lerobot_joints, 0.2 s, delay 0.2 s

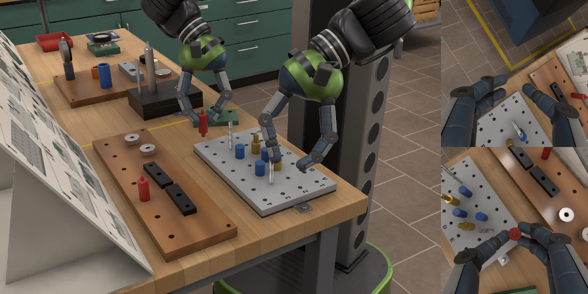R joints -23 -6 95 47 -82 57, 429 31 81, 36 30 -88, 66 -75 1, 10, tips 0 -15 145, 12 14 148, -12 11 146. L joints 21 -13 105 52 -60 81, 506 286 122, 50 9 -86, 53 -82 23, 22, tips 0 20 146, 12 -19 146, -12 -20 147. Torso joints 816. Base. Camera 1001 628 468, -63 -61 -48, -68 73 -3
{"right_j1.pos": -22.6, "right_j2.pos": -5.9, "right_j3.pos": 95.3, "right_j4.pos": 46.6, "right_j5.pos": -81.6, "right_j6.pos": 57.3, "right_grip.pos": 8, "right_thumb_x.pos": 0.0, "right_thumb_y.pos": -14.5, "right_thumb_z.pos": 145.4, "right_index_x.pos": 11.5, "right_index_y.pos": 13.5, "right_index_z.pos": 147.6, "right_middle_x.pos": -11.5, "right_middle_y.pos": 10.8, "right_middle_z.pos": 146.4, "left_j1.pos": 20.7, "left_j2.pos": -13.4, "left_j3.pos": 105.3, "left_j4.pos": 52.4, "left_j5.pos": -59.9, "left_j6.pos": 80.6, "left_grip.pos": 18, "left_thumb_x.pos": 0.0, "left_thumb_y.pos": 20.1, "left_thumb_z.pos": 145.9, "left_index_x.pos": 11.5, "left_index_y.pos": -19.1, "left_index_z.pos": 146.3, "left_middle_x.pos": -11.5, "left_middle_y.pos": -19.6, "left_middle_z.pos": 147.1, "t1.pos": 815.9, "forward.pos": 0.0, "left.pos": 0.0, "turn_left.pos": 0.0}

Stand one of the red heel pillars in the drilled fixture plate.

{"right_j1.pos": -27.1, "right_j2.pos": -10.1, "right_j3.pos": 97.4, "right_j4.pos": 46.7, "right_j5.pos": -77.0, "right_j6.pos": 58.8, "right_grip.pos": 0, "right_thumb_x.pos": 0.0, "right_thumb_y.pos": -10.3, "right_thumb_z.pos": 144.2, "right_index_x.pos": 11.5, "right_index_y.pos": 8.0, "right_index_z.pos": 145.9, "right_middle_x.pos": -11.5, "right_middle_y.pos": 9.3, "right_middle_z.pos": 145.8, "left_j1.pos": 14.0, "left_j2.pos": -5.8, "left_j3.pos": 96.7, "left_j4.pos": 53.5, "left_j5.pos": -54.2, "left_j6.pos": 83.8, "left_grip.pos": 18, "left_thumb_x.pos": 0.0, "left_thumb_y.pos": 19.3, "left_thumb_z.pos": 145.9, "left_index_x.pos": 11.5, "left_index_y.pos": -19.2, "left_index_z.pos": 146.2, "left_middle_x.pos": -11.5, "left_middle_y.pos": -19.7, "left_middle_z.pos": 147.1, "t1.pos": 815.9, "forward.pos": 0.1, "left.pos": -0.1, "turn_left.pos": 0.0}
